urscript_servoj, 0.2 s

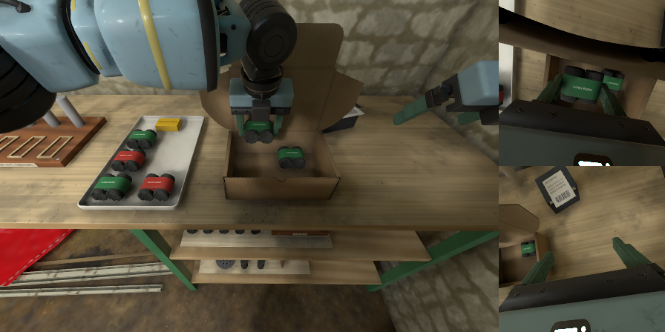R joints 136 65 -77 118 79 -86 49, 547 -314 1005, 57 3 -82, 5 -100 0, 110. L joints 143 9 -98 79 95 -83 72, 593 1 933, 26 1 -96, 4 -100 0, 68. Torso joints 294. Base. Head 3 46. Camera 228 4 1195, 69 4 -72, 5 -100 0
servoj([2.3806, 1.1408, -1.3469, 2.0585, 1.3808, -1.5056, 0.8589]) # right
rq_move(0) # right
servoj([2.4940, 0.1590, -1.7173, 1.3828, 1.6516, -1.4542, 1.2570]) # left
rq_move(98) # left
set_torso([0.294])
set_base([0.000, 0.000, 0.0000])
set_head([0.0517, 0.8107])

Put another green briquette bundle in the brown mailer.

servoj([2.4309, 0.1645, -1.7443, 1.4136, 1.5918, -1.4053, 1.2896]) # left
rq_move(104) # left
set_head([0.0530, 0.8123])
